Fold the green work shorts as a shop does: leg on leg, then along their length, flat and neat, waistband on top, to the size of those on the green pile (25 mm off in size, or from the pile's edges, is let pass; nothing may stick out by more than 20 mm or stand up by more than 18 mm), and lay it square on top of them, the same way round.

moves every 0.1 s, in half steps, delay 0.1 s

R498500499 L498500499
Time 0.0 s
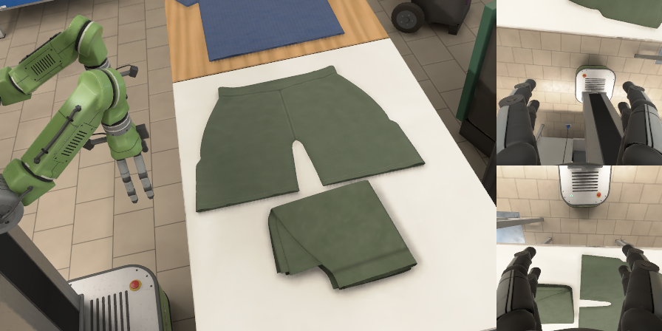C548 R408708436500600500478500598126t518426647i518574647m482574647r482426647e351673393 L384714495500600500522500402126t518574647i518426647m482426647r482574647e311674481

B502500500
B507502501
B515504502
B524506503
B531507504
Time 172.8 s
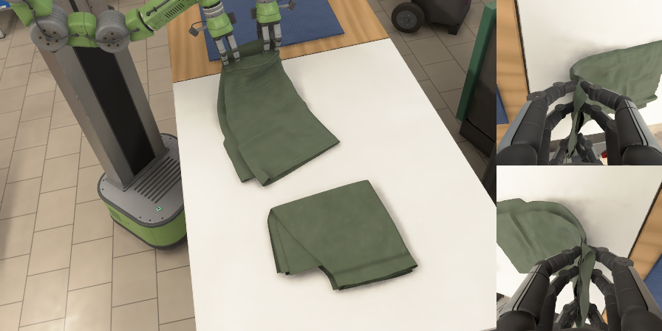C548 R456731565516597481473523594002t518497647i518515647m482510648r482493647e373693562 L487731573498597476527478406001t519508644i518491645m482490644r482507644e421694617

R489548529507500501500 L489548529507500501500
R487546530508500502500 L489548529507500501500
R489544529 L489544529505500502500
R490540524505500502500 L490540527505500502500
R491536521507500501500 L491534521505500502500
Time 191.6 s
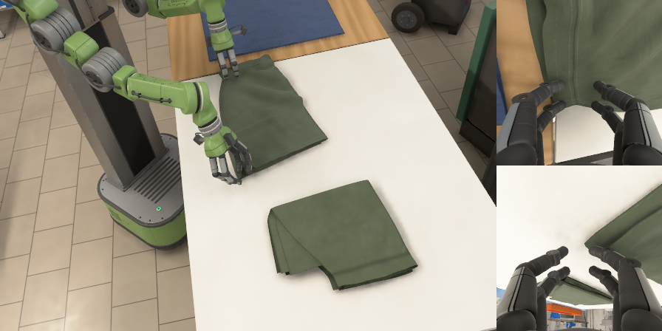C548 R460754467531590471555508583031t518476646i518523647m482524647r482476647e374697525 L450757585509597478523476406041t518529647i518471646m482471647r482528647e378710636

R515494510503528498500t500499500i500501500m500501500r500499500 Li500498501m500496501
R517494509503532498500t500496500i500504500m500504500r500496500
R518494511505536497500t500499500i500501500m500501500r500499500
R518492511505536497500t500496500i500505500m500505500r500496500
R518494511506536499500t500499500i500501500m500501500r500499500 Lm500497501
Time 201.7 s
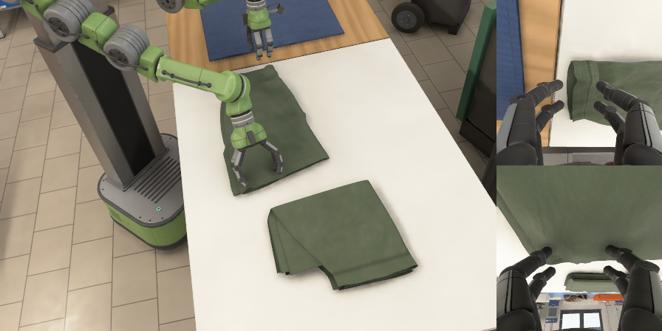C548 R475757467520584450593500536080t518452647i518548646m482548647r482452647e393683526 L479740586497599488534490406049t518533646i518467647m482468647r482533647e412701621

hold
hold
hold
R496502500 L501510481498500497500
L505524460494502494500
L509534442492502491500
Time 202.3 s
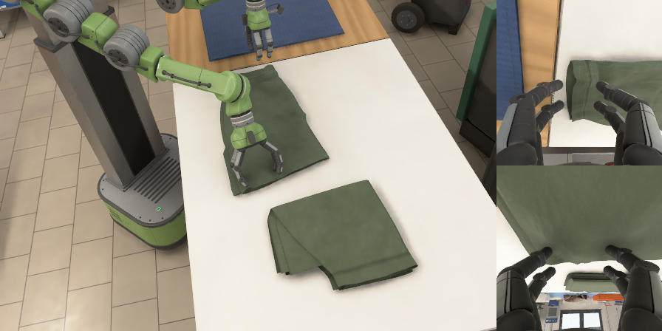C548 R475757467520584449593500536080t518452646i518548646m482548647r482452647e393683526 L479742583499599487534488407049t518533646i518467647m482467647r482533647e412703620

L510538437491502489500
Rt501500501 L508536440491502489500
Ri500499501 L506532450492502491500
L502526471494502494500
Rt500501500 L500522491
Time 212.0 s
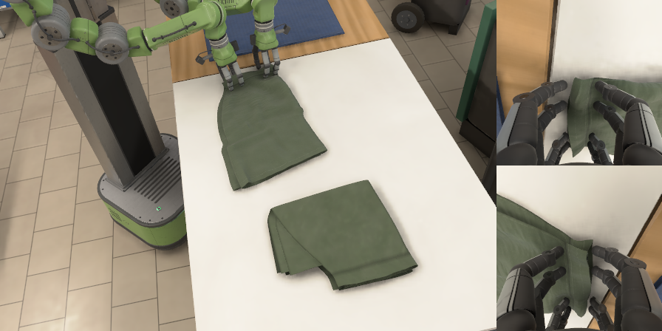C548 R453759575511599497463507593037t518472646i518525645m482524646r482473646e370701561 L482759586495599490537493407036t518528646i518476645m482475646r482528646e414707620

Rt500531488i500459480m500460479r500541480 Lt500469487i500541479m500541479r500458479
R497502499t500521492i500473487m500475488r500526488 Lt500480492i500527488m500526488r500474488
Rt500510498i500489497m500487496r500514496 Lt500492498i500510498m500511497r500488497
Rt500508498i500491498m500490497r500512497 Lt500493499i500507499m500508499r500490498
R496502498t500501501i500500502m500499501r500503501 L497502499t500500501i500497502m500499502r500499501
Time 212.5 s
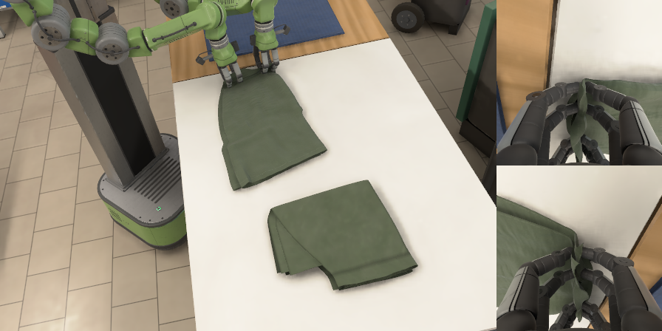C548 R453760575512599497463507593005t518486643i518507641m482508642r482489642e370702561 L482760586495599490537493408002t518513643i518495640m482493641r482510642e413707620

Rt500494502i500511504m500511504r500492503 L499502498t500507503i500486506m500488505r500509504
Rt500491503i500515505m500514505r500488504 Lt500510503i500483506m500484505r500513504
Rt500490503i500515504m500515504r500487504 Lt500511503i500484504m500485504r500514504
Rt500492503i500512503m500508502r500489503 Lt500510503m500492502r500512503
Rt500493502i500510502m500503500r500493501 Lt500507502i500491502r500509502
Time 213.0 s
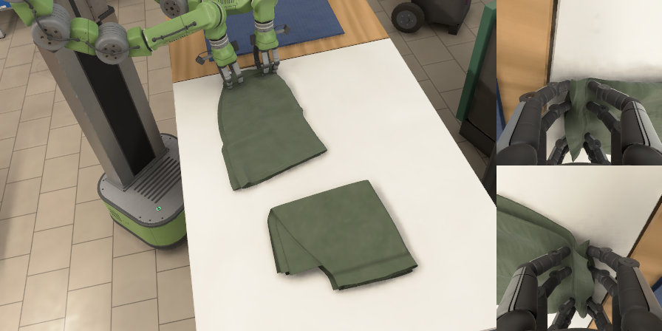C548 R453759574512599497463507593027t518478646i518521646m482523647r482477647e370701561 L482759586495599490537492408027t518522646i518479646m482478647r482523647e414707620

Lm500499500
Rt500503499i500497499m500494498r500506498 Lt500497499i500503499m500506498r500495498
Rt500513496i500483495m500482494r500521494 Lt500486496i500517495m500520493r500479493
Rt500523491i500469487m500469487r500534486 Lt500477491i500530487m500531486r500466486
Rt500526488i500464481m500466482r500536481 L497504499t500475488i500533482m500533482r500465482
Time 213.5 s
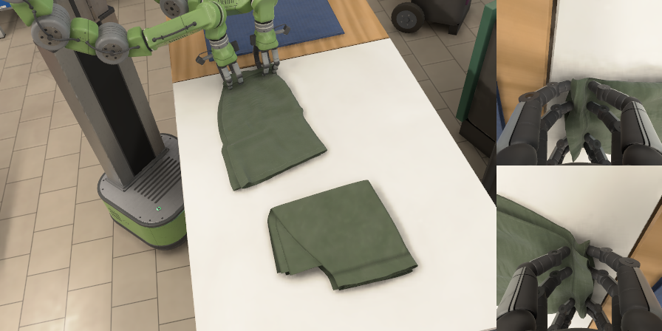C548 R453760574512599497463507593007t518487643i518510642m482510642r482489643e370702561 L482760586495599490537493408005t518512643i518491642m482493641r482510642e414707620

Rt500516494i500478490m500479490r500523489 Lt500486495i500519492m500518492r500480492
Rt500510497i500487495m500487495r500515494 Lt500492498i500510497m500511496r500487496
Rt500508498i500491497m500490497r500511496 Lt500495499i500507499m500508498r500491498
R496504498t500510496i500488495m500488495r500514494 L497502499t500493498i500509497m500510497r500489496
Rt500513495i500484493m500484493r500518492 L499502498
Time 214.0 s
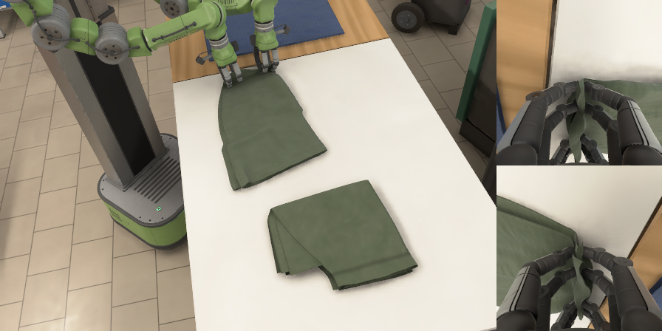C548 R453759574512599497463507593005t518487644i518509643m482509643r482489644e370702561 L482760586495599490537492408002t518511644i518493643m482493643r482509643e414707620

Rt500512495i500485493m500485493r500517492 Lt500493498i500508497m500509497r500490496
Rt500511496i500486494m500486494r500516493 Lt500495499i500506499m500506498r500492498
Rt500514495i500482492m500482492r500519491 Lt500494498i500507498m500508497r500491497
Rt500522488i500471482m500471482r500531481 Lt500488495i500517493m500517492r500482492
Rt500525486i500468479m500468479r500533478 Lt500483492i500523488m500523488r500476487
R496506498i500467479m500467479r500534478 L499504498t500476487i500531480m500532479r500467479
Lt500476486i500532479m500533478r500466478
R496506498 L497504499t500476485i500533478r500465477
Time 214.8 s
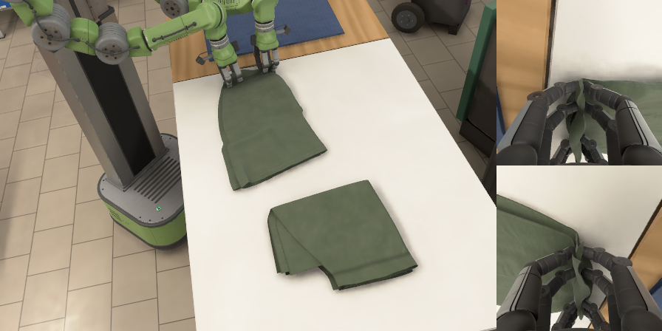C548 R453759574512599497463507593004t519489644i518508643m482508643r482490644e370701561 L482759586495599490537492408000t518509644i518493643m482493643r482509644e414707620

L497504499m500534478
Lt500476486
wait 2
R496506498
R497500495 L496500498
R497494495498500501500 L497492495
R498486492497500499500 L501484493500500500500
R498480492t500525486 L501480493497500499500
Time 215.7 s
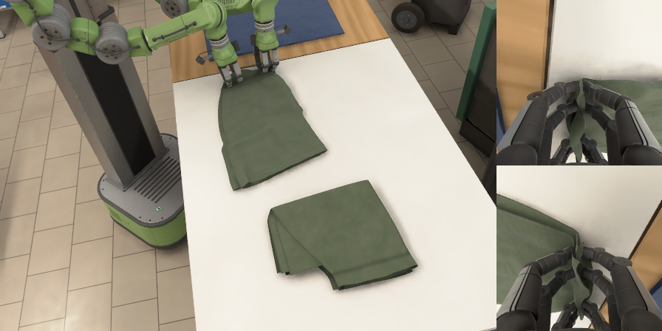C548 R453758573512599496463508592003t519489644i518508643m482508643r482490644e370701560 L482758585495599490537493408000t518509644i518493643m482493644r482509644e414707620

R501470486496500498500 L502470487496500498500
R504460479495502498500 L504458479495502496500
R508450473494502497500 L508448470494502497500
R508446470494500497500 L510446469494502497500
R507444468492500498500 L511444466492502498500
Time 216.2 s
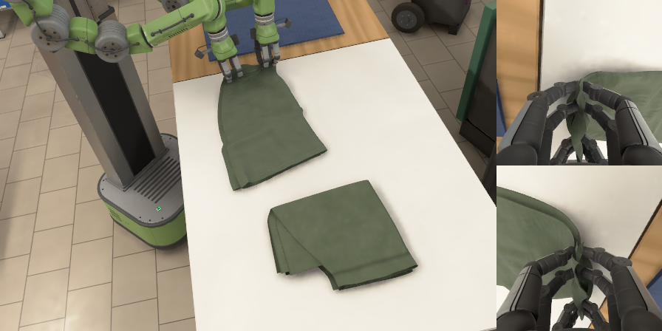C548 R455748568514599492464513592003t519489644i518508643m482508643r482490644e371699560 L484748579497599485536488408000t518509644i518493643m482494644r482509644e417704618

R509440467492502498500 L510440465492502498500
R509438467492504498500 L510438465491502496500
R508438466491502496500 L510438465491502496500m500533477
R507442468489502497500 L509442467491502496500
R506448474492502498500 L508446470492502498500
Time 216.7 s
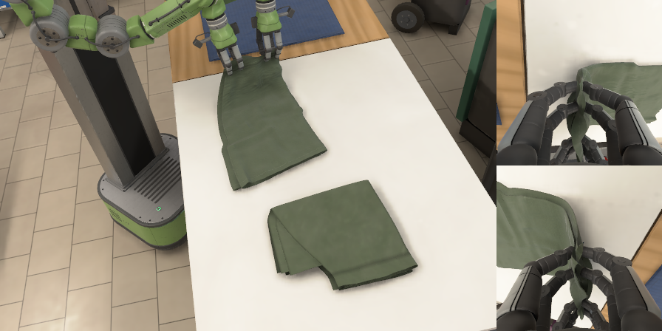C548 R458733559517597484466521592003t519489645i518508643m482508643r482490644e374693559 L487733570499598478534480408000t518509644i518493643m482494644r482509644e422699614

R506454478493502499500 L507454475494502497500
R506456478493502499500 L507454475494504497500
R505456476494504497500 L505456476495504498500
R503454477494504497500 L505454476495502498500
R502464483495502498500 L504464482495502498500
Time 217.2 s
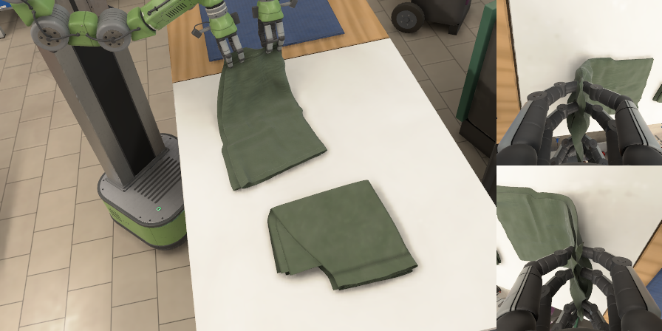C548 R460722553518596479469526591003t519489645i518508643m482507643r482490644e377688558 L490722564500596473532474409000t518509644i518493643m482494643r482509644e426693611

hold
R497494499 L499494498
L497498499
hold
hold
hold
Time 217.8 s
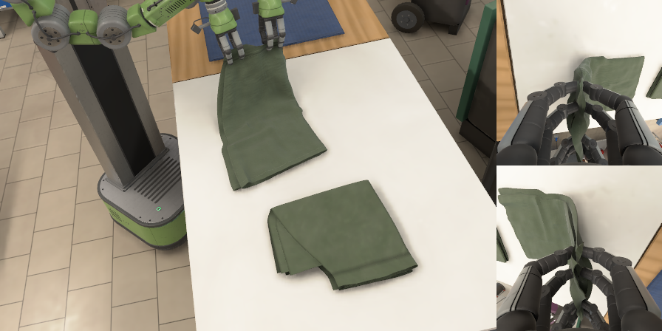C548 R461720552518596477469527591003t519489645i518508643m482507643r482490644e377686558 L490719562500596472531473409000t518509644i518493643m482494643r482509644e427692611

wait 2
B503498500
B510493500
B521486500
B532479500
B542473500
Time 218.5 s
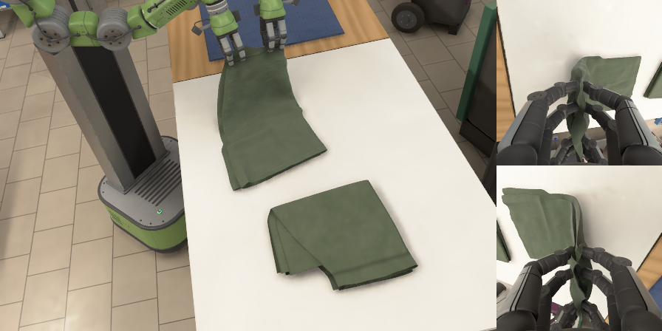C548 R463719545518596477469528591003t519489645i518508643m482507643r482490644e380687549 L492719555500596471531472409000t518509644i518493643m482494643r482509644e430692602

B548469499
B552466499
B553466499
R496496505 B552466500
B549468500
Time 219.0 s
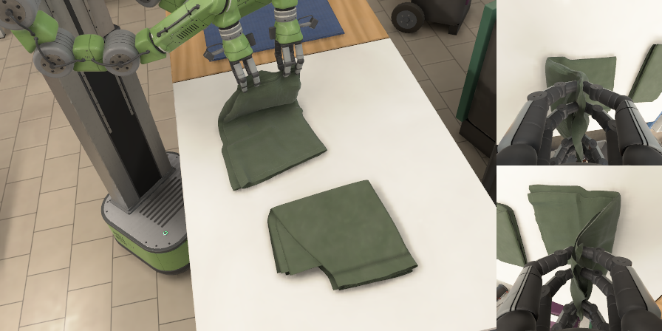C548 R474720514518596477469527591003t519489645i518508643m482507643r482490644e390686520 L503720524500596472531473409000t518509644i518493643m482494643r482509644e440692573

B543472500
B535478500
B525484500
B514490500
hold
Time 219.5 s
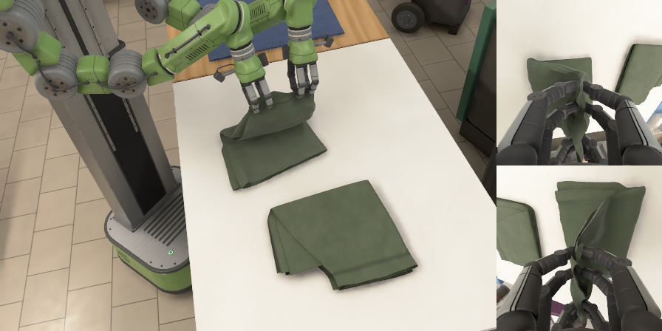C548 R480720495518596478469527591003t519489645i518508643m482507643r482490644e396687502 L510720505500596472531473409000t518509644i518493643m482494643r482509644e446692555

hold
hold
hold
hold
hold
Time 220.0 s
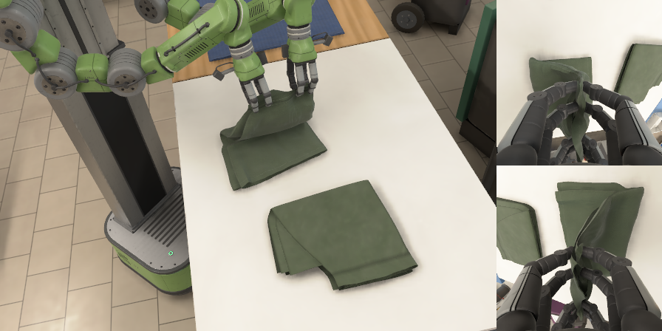C548 R480719497518596477469528591003t519489645i518508643m482507643r482490644e397686502 L509719507500596471531473409000t518509644i518493643m482494643r482509644e446692555

hold
hold
hold
hold
hold
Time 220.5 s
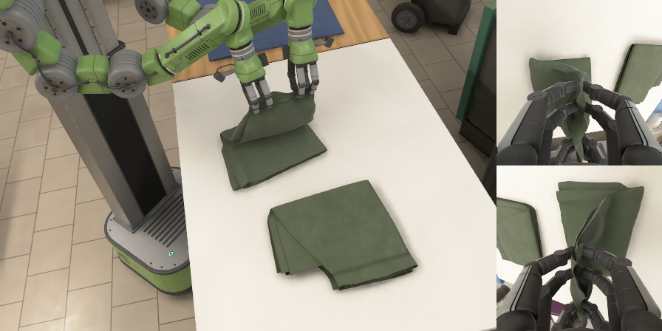C548 R480719496518596477469527591003t519489645i518508643m482507643r482490644e396686502 L509719506500596472531473409000t518509644i518493643m482494643r482509644e446692555

hold
hold
hold
hold
R502514487 L501514486
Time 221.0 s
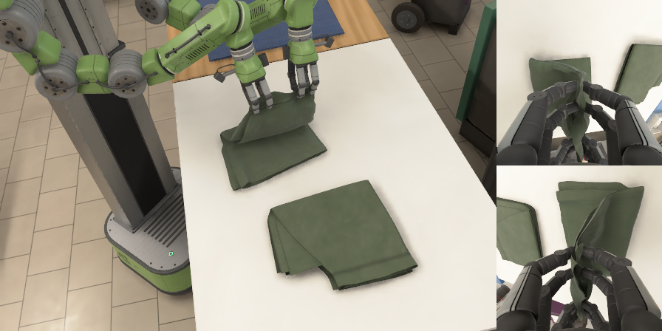C548 R480720496518596477469527591003t519489645i518508643m482507643r482490644e397686502 L509720506500596472531473409000t518509644i518493643m482494643r482509644e446692555

R506532474500502500500 L507532471500502500500
R509544463 L511544464
R510542462499502498500 L513544463499502498500
R510542465499502498500 L511542464
R508542466 L508540466499502498500
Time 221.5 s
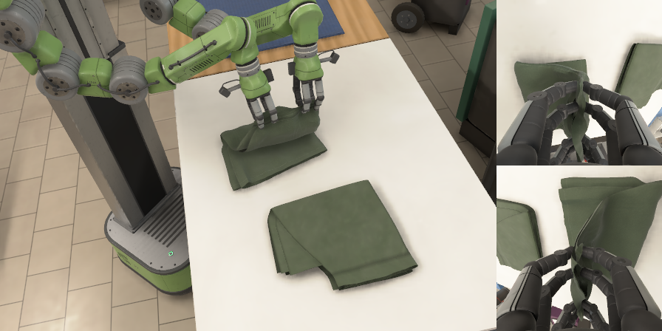C548 R483730488517596477471528592003t519489645i518508643m482507643r482490644e397691499 L512730497500596472529473408000t518509644i518493643m482494643r482509644e449696551

R507538468502502499500 L507538468
R507536468504502500500 L508536470502502499500
R508536470 L508534470504500500500
R507536468504500500500 L509534467504500500500
R507534468504500500500 L509536467504500500500
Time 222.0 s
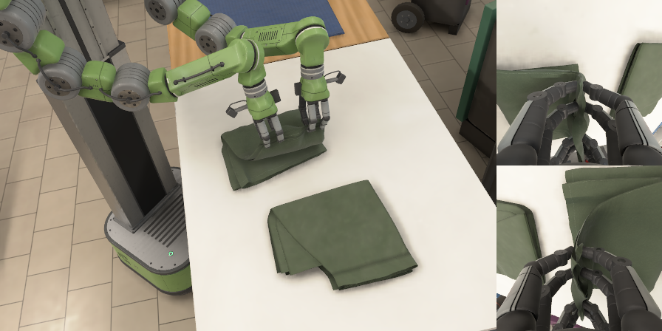C548 R486740480516596479471525593003t519489645i518508643m482507643r482490644e399693495 L515740489499597474529476407000t518509644i518493643m482494643r482509644e452695546

R507532468505502501500 L507534471504502500500
R505528476 L505528476
R503524480503500501500 L504522482503500501500
R502522483 L503520485
R504520482503500498500 L502518483502500499500
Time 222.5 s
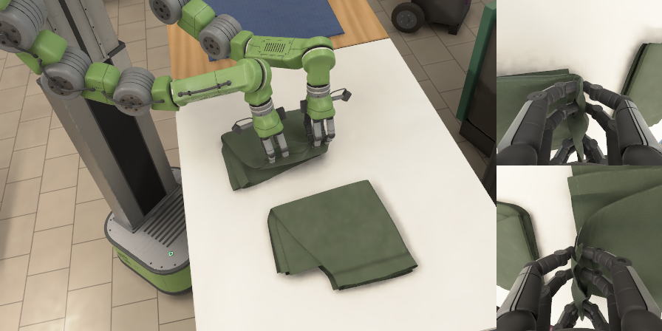C548 R488748474515597482472521593003t519489645i518508643m482507643r482490644e401693492 L517748483497597477528479406000t518509644i518493643m482494643r482509644e455693541

R502520483504500500500 L504520484503500498500
R502518483 L504520484
R501510490 L503512489503500501500
R498504497 L498502497500500500500
hold
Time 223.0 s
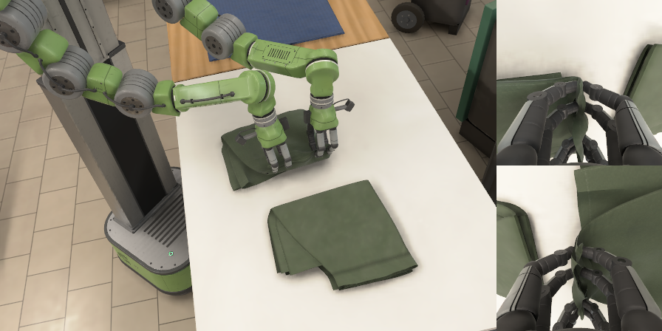C548 R489752471515598484472519594003t519489645i518508643m482507643r482490644e402693490 L519752480497598480529481406000t518509644i518493643m482494643r482509644e457691538

hold
L498498501
hold
hold
R496500498
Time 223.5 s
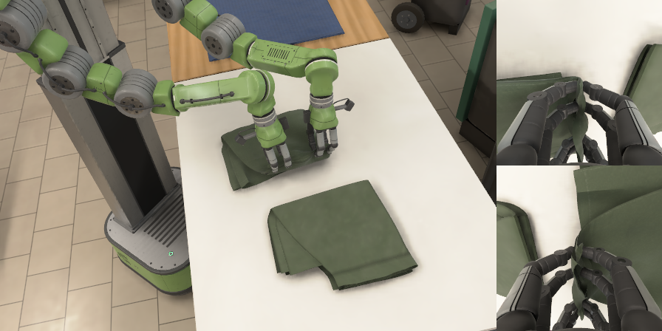C548 R489752471515598484472520594003t519489645i518508643m482507643r482490644e402693490 L518752480497598479528481406000t518509644i518493643m482494643r482509644e457691539

R496498498
hold
hold
hold
R498504497504500502500 L498502497503500501500
R499508494506500503500 L500508496507500501500
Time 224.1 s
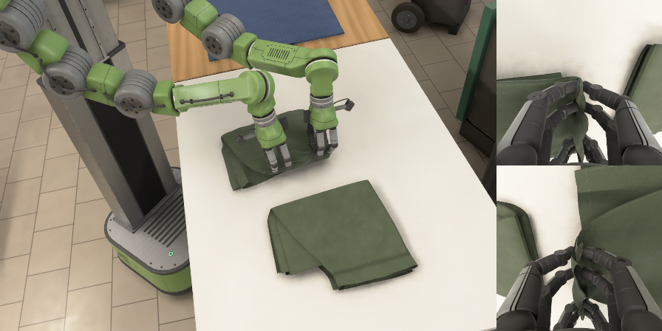C548 R489752471515598484472519594003t519489645i518508643m482507643r482490644e403693489 L518752480497598479529481406000t518509644i518493643m482494643r482509644e457691538

R501510493506500503500 L499510494507500501500
R499510494506500503500 L499510494507500501500t500477487i500531480m500532479r500466478
R498506497 L500504496t500479488i500529482m500529482r500469481
R498500497t500523488i500470482m500471482r500532481 L500500496502500499500t500480489i500528483m500528483r500470482
Rt500518492i500477488m500478488r500525487 Lt500486493i500521489m500521489r500477488
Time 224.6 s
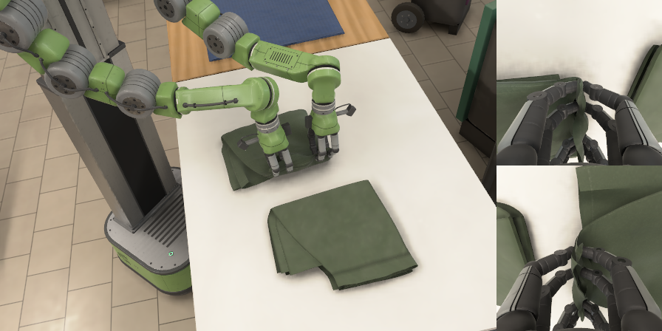C548 R489754469512599489471514595003t519489645i518508643m482507643r482490644e405692488 L519754479496599485529486405000t518509644i518493643m482494644r482509644e459688535

R498498497t500515493i500480490m500480490r500522489 L497498499t500498499i500504499m500504499r500494498
Rt500511495i500486494m500486494r500516493 L499498498t500507502i500491503m500491503r500506502
R498498497t500502499i500499500m500499500r500503499 L498498497502500499500t500507502i500491503m500490503r500507502
R498498497503500501500t500492501i500511502m500511502r500491501 L498498497t500511502i500485503m500484503r500512502
R498498497t500495502i500509503m500509503r500493502 Lt500504501i500491502m500489502r500506501
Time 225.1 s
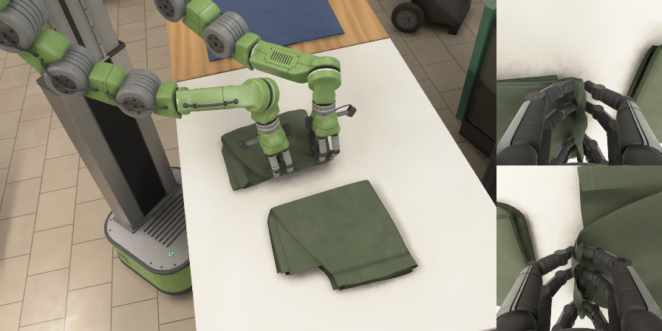C548 R489754469512599489471514595006t519487646i518509644m482509644r482488645e405691487 L519754478497599485529487405014t518516647i518485646m482487646r482515646e460687534

R498498497t500489501i500514502m500515502r500488501 L499498498t500506500i500490500m500485501r500507500
Rt500496500i500506501m500507501r500495501 Lt500501499i500499499m500491500r500502499
R499498498t500493499i500508500m500508500r500493500 L498496497t500506499i500496499m500487499r500506499
R498498497t500499500i500502500m500502500r500498500 Lt500502500i500499500m500493500r500503500
R498498497t500494500i500506500m500507500r500493500 Lt500507500i500494500m500489499r500507500
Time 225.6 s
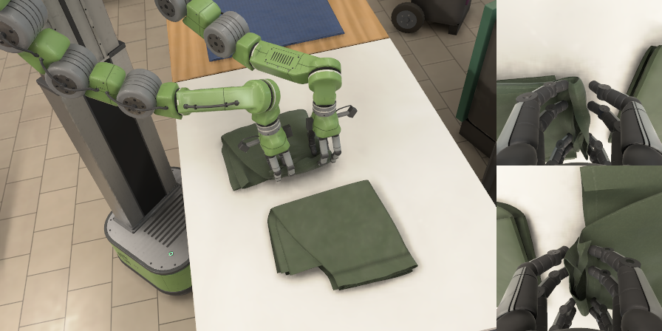C548 R490754468512599490471513595031t519477646i518524647m482523647r482477647e406691487 L519754477497599485529487405032t518524646i518476646m482471646r482523646e460686534

Rt500497500i500503500m500503500r500497500 L497500499502500499500t500504500i500497500m500495499r500504500
R499498498t500492500i500508500m500508500r500492500 Lt500508500i500493500m500498500r500508500
R498498497t500498500i500502500m500502500r500498500 L498498497t500504500i500496500m500503500r500504500
R498498497501500502500t500494500i500507500m500507500r500494500 Lt500507500i500493500m500499501r500507500
Rt500494500i500506500m500506500r500494500 L498496497
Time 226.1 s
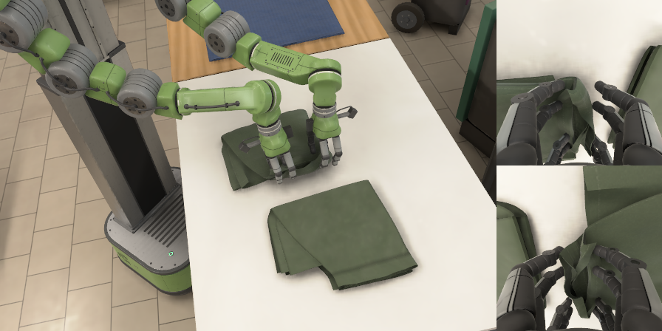C548 R490754467512599490471513595044t519470647i518530647m482530647r482470647e406690486 L520754477497599486529488405046t518532646i518469647m482466646r482531646e460685533

R499498498m500506500 Li500496500
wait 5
L497498502
hold
hold
hold
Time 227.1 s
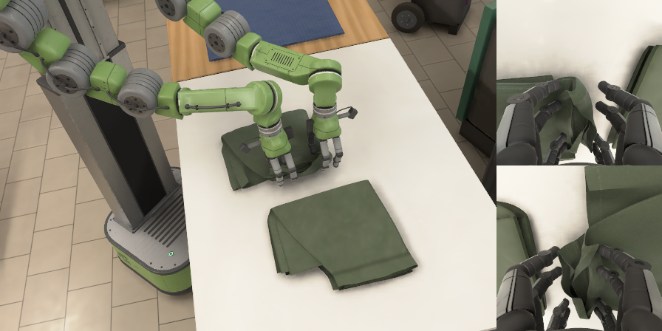C548 R490754467511599491471512595056t519464647i518535647m482536647r482464647e407690486 L520754476497599486529487405055t518536646i518465647m482464647r482535646e460685533

R496494498t500497500i500503500m500503500r500497500 L497492502t500503500i500497500m500497500r500503500
R497488495497500499500 L496488500499500498500
R499486494t500495500i500505500m500505500r500495500 L497484499498500497500t500505500i500495500m500495500r500505500
R500486496497500499500t500498500i500503500m500503500r500497500 L496488500t500502500i500497500m500497500r500503500
R499490498498500501500t500496500i500505500m500505500r500495500 L495492503501500497500t500505500i500495500m500495500r500505500
R497496502t500498500i500503500m500503500r500497500 L496494505t500502500i500497500m500497500r500503500
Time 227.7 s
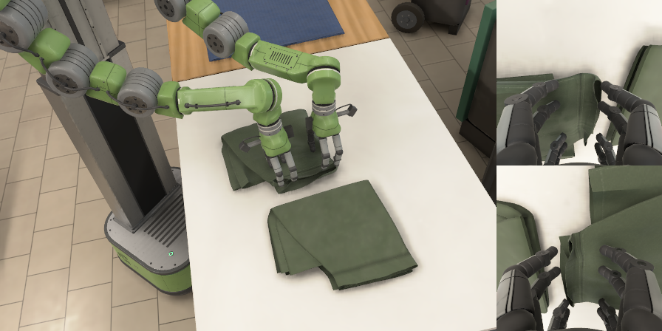C548 R490752465511599489471514595064t519460647i518540647m482540647r482460647e407689486 L520752476499599485529486405064t518540646i518460647m482460647r482540646e459687534

R494500506t500495500i500506500m500506500r500495500 L494498506t500505500i500494500m500494500r500506500
R495500507498502501500t500498500i500502500m500502500r500498500 L495500507499500498500t500502500i500497500m500497500r500503500
R497498506t500494500i500506500m500506500r500494500 L495498507t500506500i500494500m500494500r500506500
R497496506t500497500i500502500m500502500r500497500 L495496507t500502500i500498500m500498500r500502500
R494498506501500502500t500494500i500506500m500506500r500494500 L494498506502500499500t500506500i500494500m500494500r500506500
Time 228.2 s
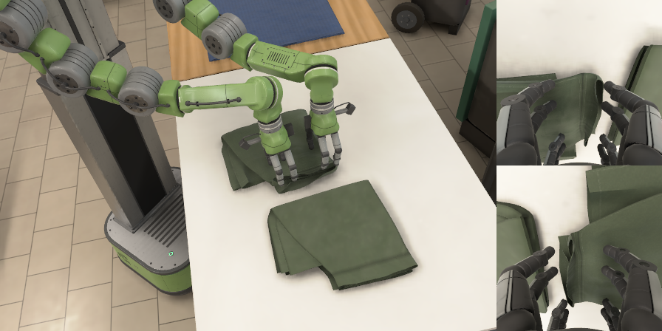C548 R490752467510599488472514595076t519454647i518546647m482546647r482454647e407689487 L519752478500599485528486405077t518546646i518454647m482454647r482546646e458689535

R494500506 L494500506
R496504505498500501500 L495502503499498498500
R497508502496500500500 L495508503498498497500
R497508502495500499500 L497510502495500496500
R497508499496500498500t500501500i500499500m500499500r500501500 L498508501495500496500t500499500i500501500m500501500r500499500
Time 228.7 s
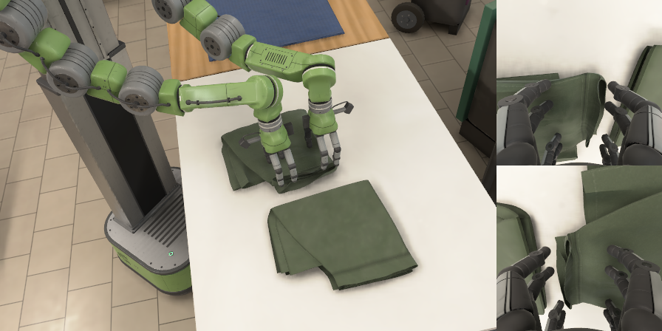C548 R490753468509599486472516595085t519449647i518550647m482550647r482450647e407690488 L519753479502599485529485405086t518551646i518449647m482449647r482551646e456691536

R499506494496500498500 L499504494495500496500
R503500485496500498500t500502500 L501500486t500498500i500502500m500502500r500498500
R503498480495500499500t500501500i500499500m500499500 L504498479496500498500
R503498477t500502500i500498500m500498500r500502500 L504498479496500498500t500498500i500503500m500502500r500498500
R502500478496500498500t500504500i500493500m500492500r500507500 L504498479495500496500t500496500i500507500m500507500r500492500
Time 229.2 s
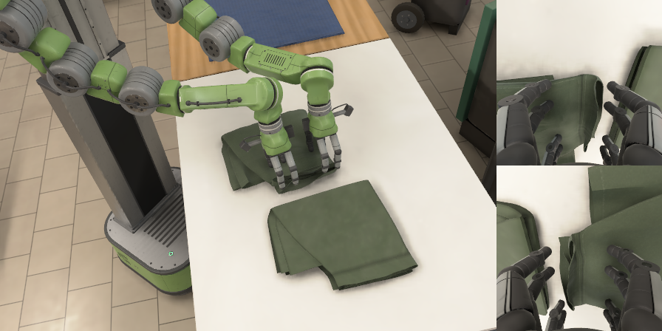C548 R490754465511598483472520594083t519451647i518550647m482550647r482450647e407689487 L520754476504598481528481406083t518549646i518450647m482450647r482549646e456691535

R502498478496500498500t500501500i500498500m500498500r500501500 L504498482t500499500i500502500m500502500r500498500
R503498480495500499500t500504500i500493500m500493500r500506500 L504498482495498496500t500497500i500507500m500506500r500493500
R504498482494498497500t500510500i500484499m500485499r500515499 L504496482494498494500t500491500i500514499m500514499r500486499
R504498482494498497500t500499500i500499500m500498500r500501500 L504500482494500494500t500501500i500501500m500501500r500498500
R502500483495500496500t500498500i500503500m500504500 L502500483495500496500t500501500r500505500
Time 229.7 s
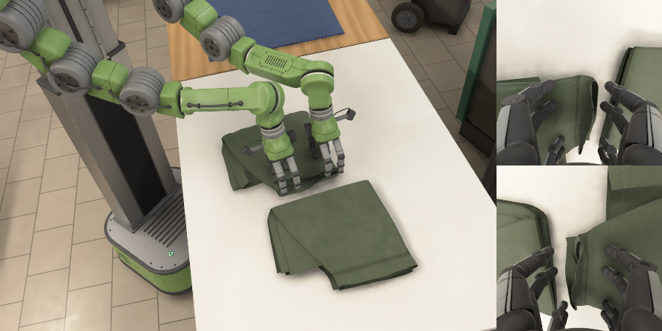C548 R492754460512597479471524593064t519459647i518539646m482537646r482462647e408689486 L522754471508597478528476407064t518542647i518461646m482461646r482537646e456690534

R502498483495500496500 L502498483495498496500
R501500481495500496500t500501500i500502500m500504500r500497500 L504498482494498494500t500499500m500498500r500504500
R501498481495500496500t500501500 L504498482i500499500
R503498480m500499500 L504498482497500495500i500501500m500501500r500498500
R503500480498498497500t500501500i500499500r500501500 L504498482497500495500t500499500r500499500
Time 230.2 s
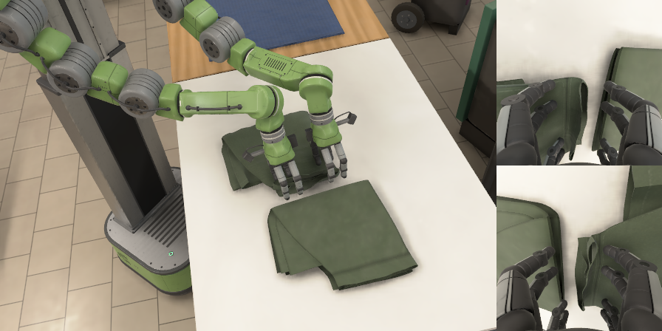C548 R493754455515596475472528592073t519456647i518544647m482544647r482456647e408690485 L523754466511596474528472408072t518544647i518456647m482456647r482544646e457689532

R503500480497498495500 L504500482497498495500
R503498480t500504500i500494500m500494500r500506500 L504498482497498495500t500495500i500506500m500506500r500494500
R503498480497500495500t500502500i500498500m500499500r500502500 L504498482t500498500i500502500m500502500r500498500
R503498480497500495500t500505500i500493500m500493500r500507500 L504498479497500495500t500495500i500507500m500507500r500493500
R502500483495500496500t500499500i500501500m500501500r500499500 L504500482t500501500i500499500m500499500r500502500
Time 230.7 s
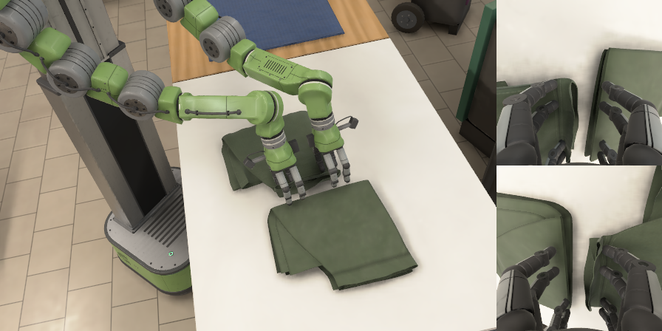C548 R495754449519595473473531591067t519459647i518542647m482541647r482459647e407690483 L525754461515595472528469409066t518541647i518459647m482459647r482540646e458686529

R500500488t500499500i500501500
L499496498m500497500r500503500
hold
hold
Lm500499500
hold
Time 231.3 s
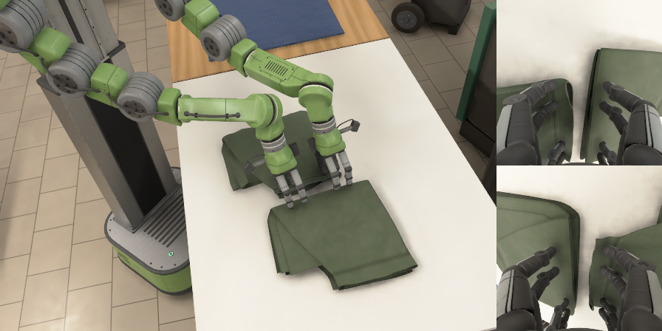C548 R495755447520594472473533590068t519458647i518542647m482541647r482459647e407690482 L526755459517594472527468409067t518542647i518459647m482458647r482541646e458685528

R498492501 L497492502
R497480502 L496480505
R496472505 L496470505
R494468506 L497468506
R490470515503500501500i500499500 L493470516t500499500m500501500
R480474530504498502500 L487474533503498501500
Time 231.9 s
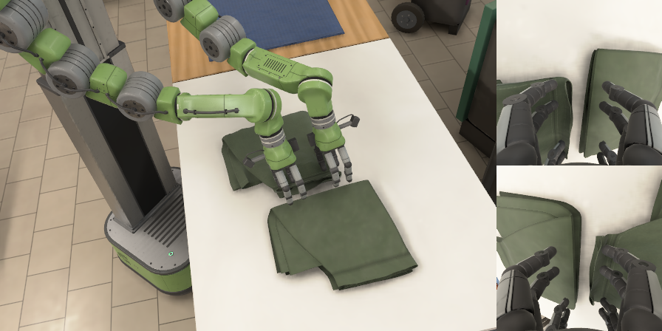C548 R495749448520594472473533590068t519458647i518542647m482541647r482458647e406690483 L525749460517594471527468409067t518542647i518459647m482458647r482541646e457687530

R467478544505498504500t500502500i500497500m500497500r500503500 L479478549505498504500t500498500i500503500m500503500r500497500
R458480556507498505500t500507499i500490499m500490499r500510499 L476480562507500505500t500493499i500510499m500509499r500490499
R454482565508500507500t500501500i500498500m500498500r500502500 L470482572508500507500t500499500i500502500m500501500r500498500
R451484572508500507500t500508499i500489499m500489499r500511498 L469482580509498508500t500500501m500501500
R447486576509500508500t500500501i500501500m500502500r500498500 L468486585509498508500t500500501i500498500m500499500r500502500
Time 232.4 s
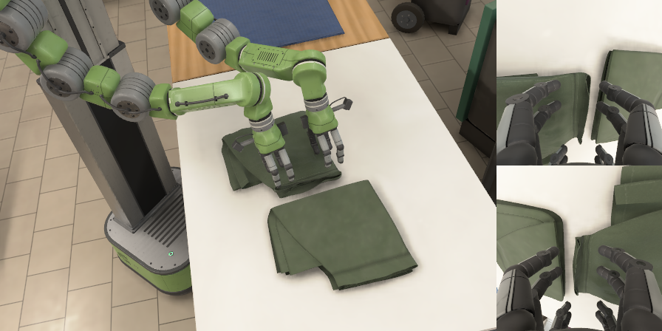C548 R486744461517596477471527592059t519462646i518537646m482536646r482464647e398694489 L520744474514596476529473408058t518538646i518464646m482462646r482536646e451695539

R443490581510498510500 L467488588511500507500t500499500
R444492583512498509500t500499501i500503501m500503501r500497501 L464492590512500509500t500498499i500503500m500503500r500497500
R444494583512498509500r500499500 L464494590512498509500t500492499i500512499m500512499r500488499
R443498581509498508500t500503499i500497500m500497500r500504500 L465500589512498509500t500499500i500501500m500502500r500499500
R444502580509498508500t500507498i500489498m500490498r500510498 L466502586512498509500t500491499i500511498m500511498r500489499
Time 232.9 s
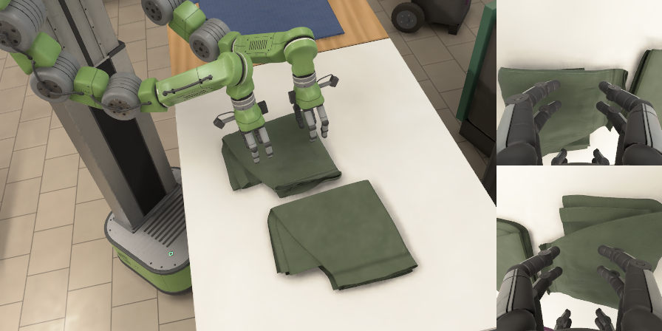C548 R472742482511598486468517593056t519464647i518536647m482536647r482464647e389698495 L511742497508598484532483407049t518534646i518468646m482468646r482532646e444700550

R448506574509500508500t500502500i500498500m500498500r500502500 L469504582511500507500t500501501i500497501m500497501r500502501
R452508569511500507500 L470508577511500507500r500502501
R457510561508500507500i500503501m500503501r500497501 L474512568508500507500t500503501i500496501m500496501r500504501
R462514551508498507500 L477512557508500507500
R472510536 L483510542
